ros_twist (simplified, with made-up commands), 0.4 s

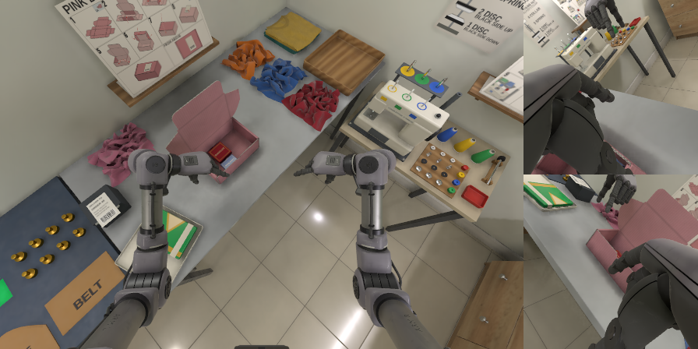R 476 -177 967, 6 20 -98, 25 94 21, 71, tips 15 -12 123, 26 105 124, 5 43 74, -11 40 66, -27 37 60. L 476 176 966, 5 -20 -98, -26 94 -21, 70, tips 15 12 123, 25 -101 126, 5 -44 75, -11 -40 66, -27 -37 60. Base. Head 0 69. Camera 216 0 1654, 36 0 -93, 0 -100 0

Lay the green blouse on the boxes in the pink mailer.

right_twist: {linear: {x: 0.000, y: 0.000, z: 0.000}, angular: {x: 0.00, y: 0.00, z: 0.00}}
right_gripper: {position: 0.071}
right_thumb: {thumb_x: 0.000, thumb_y: 0.000, thumb_z: 0.000}
right_index: {index_x: 0.000, index_y: 0.000, index_z: 0.000}
right_middle: {middle_x: 0.000, middle_y: 0.000, middle_z: 0.000}
right_ring: {ring_x: 0.000, ring_y: 0.000, ring_z: 0.000}
right_little: {little_x: 0.000, little_y: 0.000, little_z: 0.000}
left_twist: {linear: {x: 0.000, y: 0.000, z: 0.000}, angular: {x: 0.00, y: 0.00, z: 0.00}}
left_gripper: {position: 0.070}
left_thumb: {thumb_x: 0.000, thumb_y: 0.000, thumb_z: 0.000}
left_index: {index_x: 0.000, index_y: 0.000, index_z: 0.000}
left_middle: {middle_x: 0.000, middle_y: 0.000, middle_z: 0.000}
left_ring: {ring_x: 0.000, ring_y: 0.000, ring_z: 0.000}
left_little: {little_x: 0.000, little_y: 0.000, little_z: 0.000}
cmd_vel: {linear: {x: -0.125, y: 0.240}, angular: {z: -0.199}}
head: {pan: 0.00, tilt: 0.00}
